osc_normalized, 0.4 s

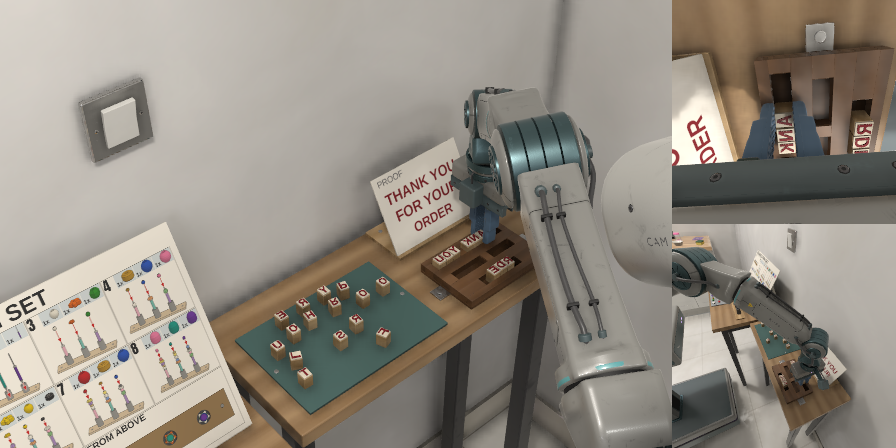R 604 -398 27, -1 0 -100, -100 2 1, 16. Base. Camera -171 533 1056, 59 -48 -64, -65 -76 -3

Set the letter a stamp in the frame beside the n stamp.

[0.000, 0.001, 0.006, 0.000, 0.000, 0.000, 0.44, 0.000, 0.000, 0.000]
